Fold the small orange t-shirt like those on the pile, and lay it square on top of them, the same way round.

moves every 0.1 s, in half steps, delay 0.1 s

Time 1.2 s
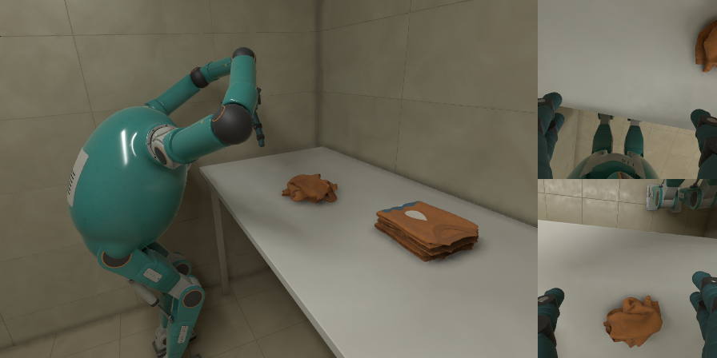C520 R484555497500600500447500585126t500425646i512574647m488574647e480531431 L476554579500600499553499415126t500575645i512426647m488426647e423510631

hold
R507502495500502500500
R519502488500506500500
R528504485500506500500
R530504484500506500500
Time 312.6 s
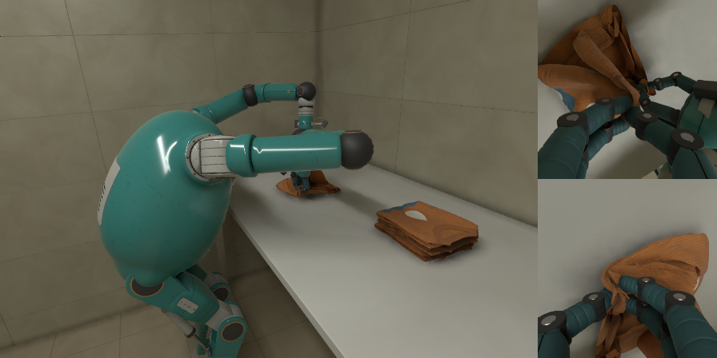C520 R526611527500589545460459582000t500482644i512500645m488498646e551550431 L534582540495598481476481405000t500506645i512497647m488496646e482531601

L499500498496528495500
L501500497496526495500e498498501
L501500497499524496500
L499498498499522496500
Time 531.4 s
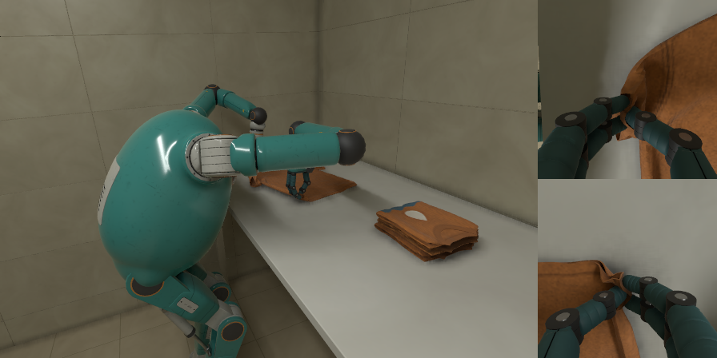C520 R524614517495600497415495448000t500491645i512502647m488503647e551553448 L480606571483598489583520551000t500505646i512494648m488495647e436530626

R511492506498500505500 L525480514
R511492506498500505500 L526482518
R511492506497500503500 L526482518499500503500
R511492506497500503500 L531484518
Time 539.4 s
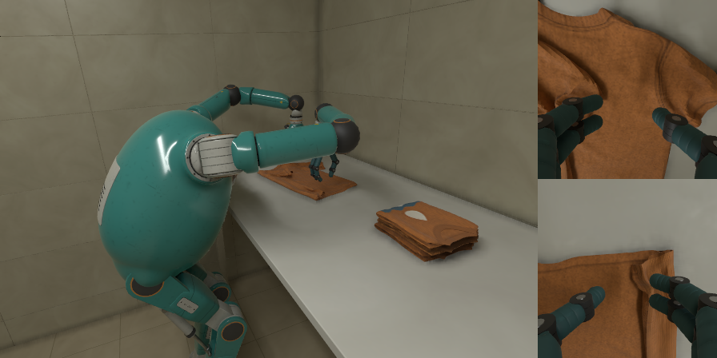C520 R551602532501600500414501448045t500468645i512531647m488530646e550547457 L531600603500600500585499552050t500534645i512467646m488467646e459531619

hold
R500498500t500496500i500504500m500505500 L500498500t500504500i500495500m500495500
R507486502502500499500t500487500i500513500m500513500e499486498 L503486503t500513500i500487500m500487500
R514472503t500480500i500521500m500521500 L507474508501500497500t500520500i500479500m500480500
R521464505501500497500t500480500i500520500m500520500 L511466513m500483500
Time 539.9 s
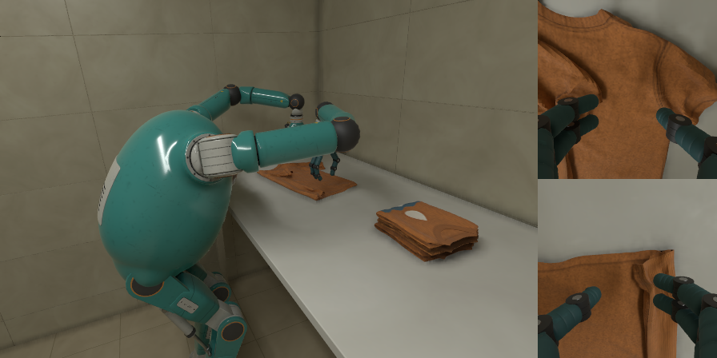C520 R552600532501600501414501448059t500461646i512538647m488537647e550546457 L532598603501600501585499552065t500542646i512460647m488460646e459531619

R526462507503500497500t500487500 L515464516501500497500
R530462512503498497500 L520464518503500497500
R536466514503500497500 L521468522503500497500
R539474517502500495500 L524472523502500495500t500501500
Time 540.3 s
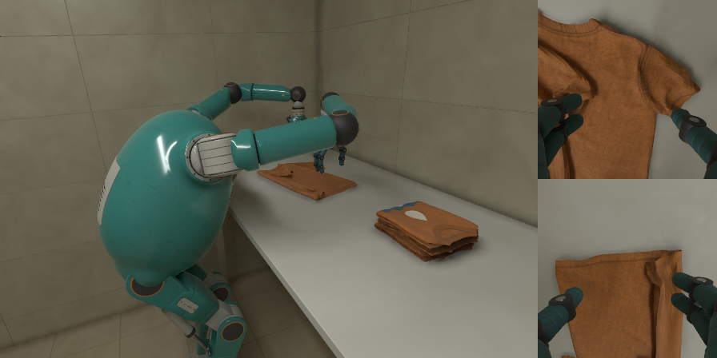C520 R558592534503600502415504448092t500445646i512554647m488554647e549542458 L536590607503600502585496552091t500555645i512446647m488446646e460528617

R540482519504500494500 L528478523504500494500
R540486519504500494500 L530484523505500491500
R538490521504500494500 L530488523505500491500
R536494520503500492500 L528492523505500491500
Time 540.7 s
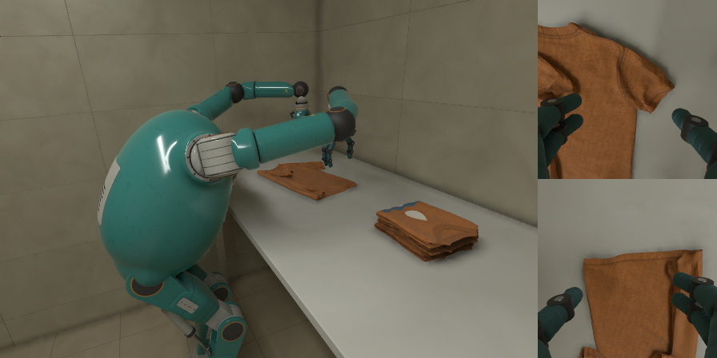C520 R567588538507600505415508448092t500445646i512554647m488554646e548540462 L542586612508600505585491552092t500555645i512446646m488446646e462528616

R530498516 L524498518504500494500
R517500511501500497500 L513500510
R506500504
L500498500
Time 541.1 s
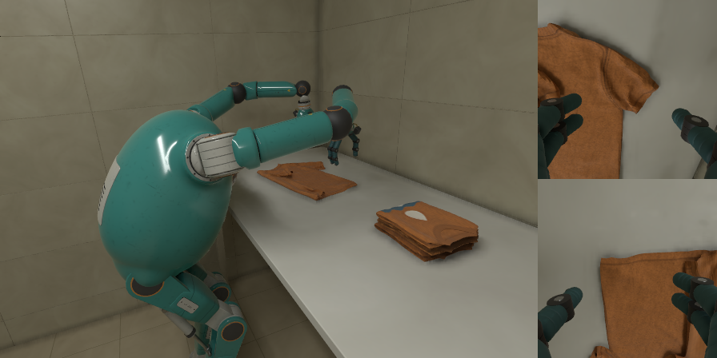C520 R572587541510599506415512448092t500445646i512554647m488554646e547540466 L546585615511599507585487552092t500555645i512446646m488446646e464528615

hold
hold
R501500497 L503502497 B500501500
R503500492 L503500492 B500504500
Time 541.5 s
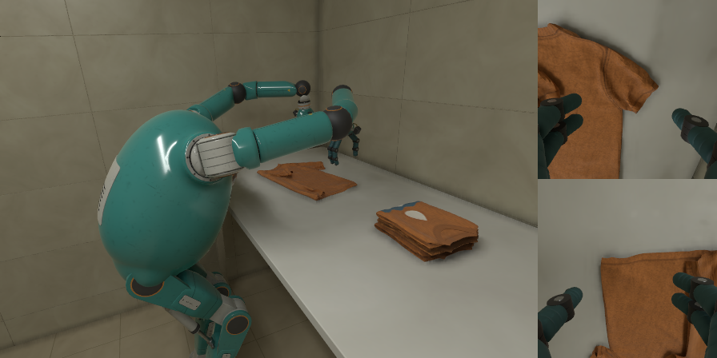C520 R572587541510599506415512448092t500445646i512554647m488554646e547540466 L546585615511599507585487552092t500555645i512446646m488446646e464528615

R506500487 L506500487 B500507500
R507500484e504494483 L507500484 B500509500
R509500479 L508500482 B500511500
R510500477 L510500477 B500513500
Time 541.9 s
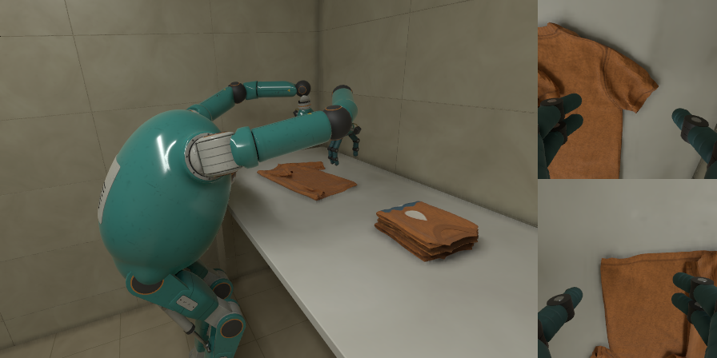C520 R572587541510599506415512448092t500445646i512554647m488554646e546540466 L546585615511599507585487552092t500555645i512446646m488446646e465528616

R509500475 L512500476 B500514500
R511500474 L512500476 B500514500
R513500473 L511500474 B500515500
R511500474 L511500472 B500515500
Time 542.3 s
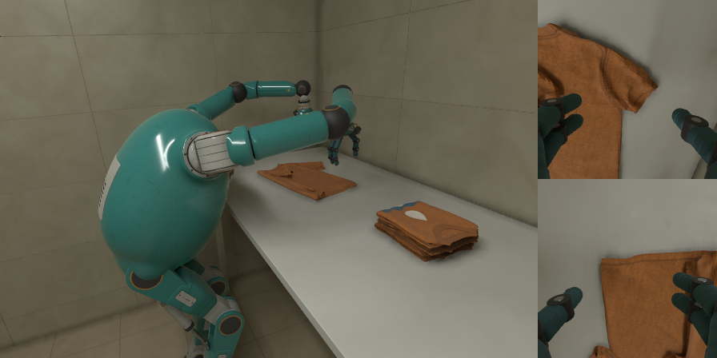C520 R572587541510599506415512448092t500445646i512554647m488554646e545540466 L546585615511599507585487552092t500555645i512446646m488446646e465528620

R510500477 L511500474 B500514500
R510500477 L510500477 B500512500
R509500479 L510500481e509494490 B500510499
R509500484 L507500484e505492491 B500509499
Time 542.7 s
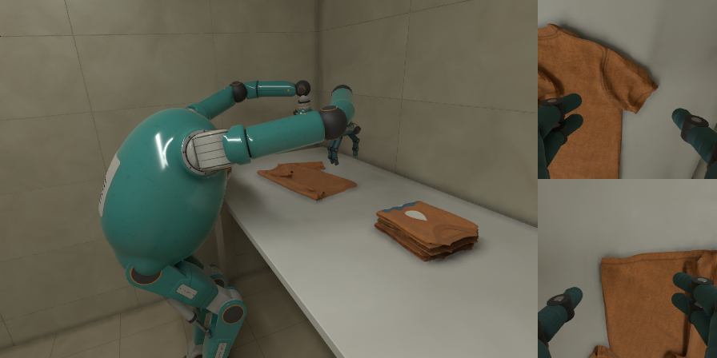C520 R572587541510599506415512448092t500445646i512554647m488554646e544540467 L546585615511599507585487552092t500555645i512446646m488446646e465528623

R505500490 L505500490 B500507500
R502500493 L502500493
hold
hold
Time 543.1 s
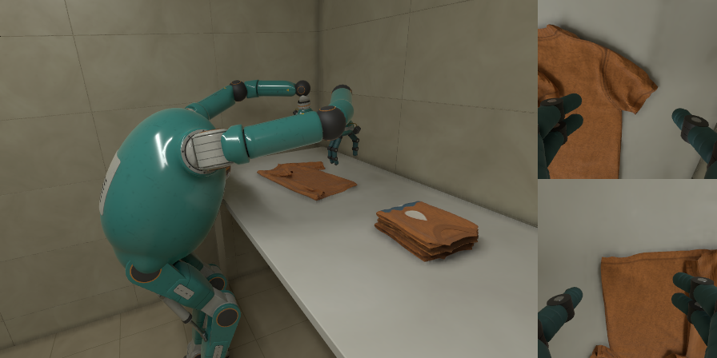C520 R572587541510599506415512448092t500445646i512554647m488554646e543540467 L546585615511599507585487552092t500555645i512446646m488446646e466527624

hold
hold
R506506509t500503500i500499500m500498500 L509508505t500498500i500502500m500502500
R513514516499500503500t500512500i500490500m500490500 L518514508t500489500i500510500m500511500
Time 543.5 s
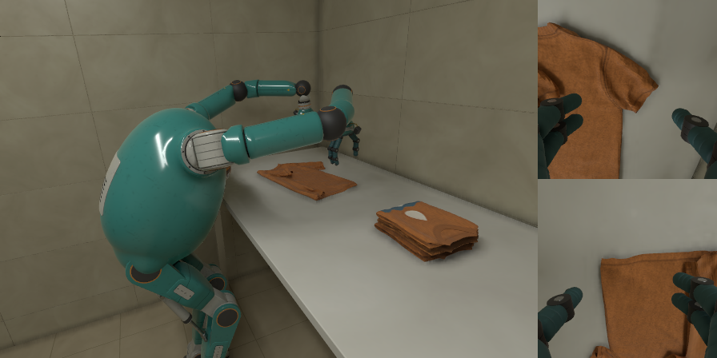C520 R572587541510599506415512448092t500445646i512554647m488554646e543540467 L546585615511599507585487552092t500555645i512446646m488446646e466527624

R520522522t500513500i500489500m500488500 L526522511t500488500i500512500m500513500
R521526526499500503500i500489500m500488500 L529524514i500512500m500512500
R521530526499500503500i500488500m500488500 L529528512t500495500i500512500m500512500
R520532524499500503500t500503500i500488500m500488500 L529532512501500497500t500497500i500512500m500512500
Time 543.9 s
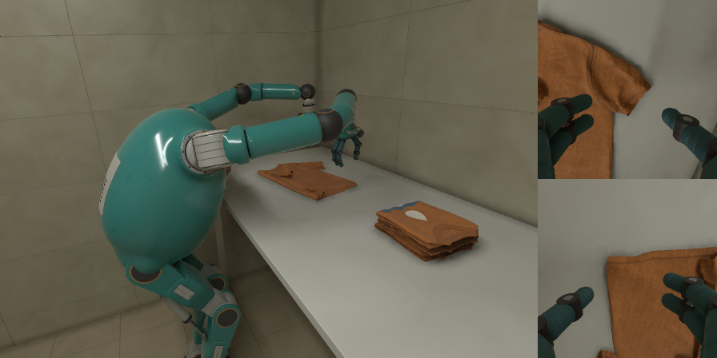C520 R577592546508600505415509448068t500457646i512543647m488542646e542543474 L552590617511599507585487552068t500544645i512458646m488459646e470530621

R520534524496500501500t500504500i500488500m500489500 L529534512t500495500i500506500m500505500
R518536523497500503500t500509500i500495500m500495500 L527538513t500491500i500505500m500505500
R517538521i500499500m500499500 L524538512500500500500t500497500i500502500
R516540519499500503500t500507499i500494499m500494499 L521538509499500503500t500490499i500510499m500510499
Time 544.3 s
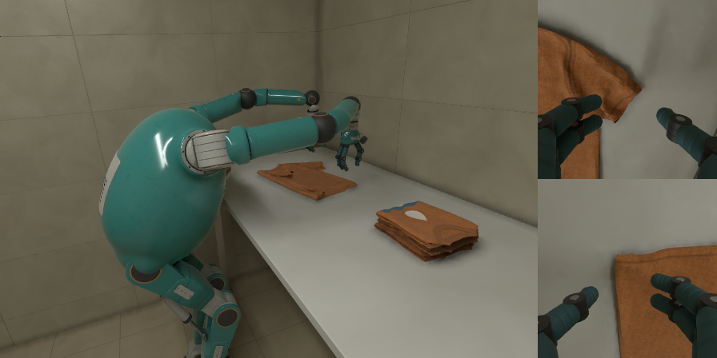C520 R581600551505600503415506448051t500463646i512532647m488531647e540547484 L558598620512599507585487552053t500537646i512467647m488467647e475535618

R513540516497500503500t500503500i500497500m500498500 L518536508t500495500i500502500m500502500
R510538513498500505500t500506499i500496499m500496499 L514536508499500503500t500490498i500506499m500506499
R508534510497500503500t500514497i500491498m500491498 L511532506t500499500i500498500m500497500
R505528507499500503500t500501500i500501500m500501500 L508526503
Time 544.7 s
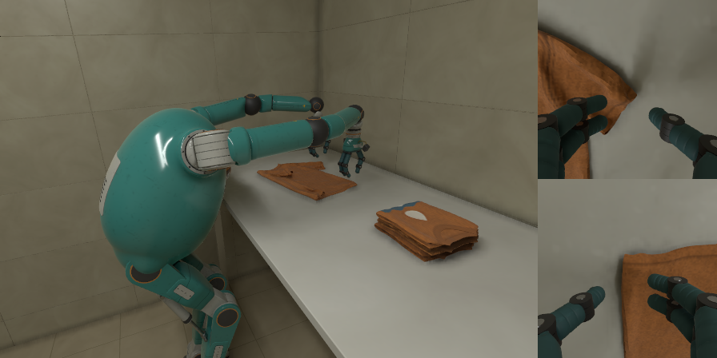C520 R584608554502600502415503448041t500470645i512528646m488528646e536551494 L561606622509599505585489552040t500529645i512472646m488473646e481542613

R503516503m500503501 L505514502500500500500m500497501
R503504501500500500500i500505501
R500500500
hold
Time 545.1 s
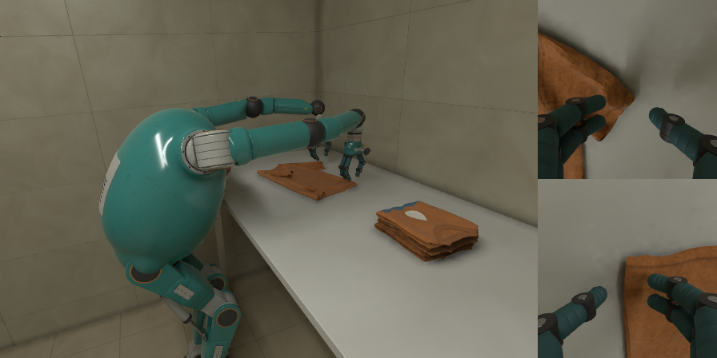C520 R584611555501600501415502448041t500470645i512529646m488529646e533553499 L562608622509599505585489552044t500531645i512470646m488470647e482545612

R500500500
L500502500
R500504500 L500506500499500503500
R502510499 L501512502
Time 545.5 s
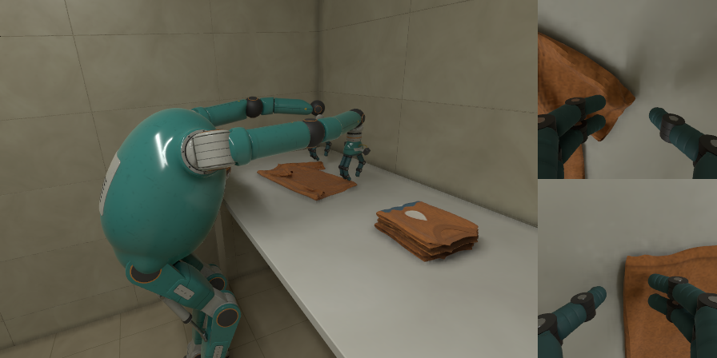C520 R584611555501600501415502448042t500470645i512529646m488529646e533553499 L562609622509599505585489552044t500531645i512470646m488470647e482545612

R504514499 L501516502499500503500
R503516501498500501500 L501518502499500503500
R502516499 L501520502499500503500
R502516499 L499520503499500503500
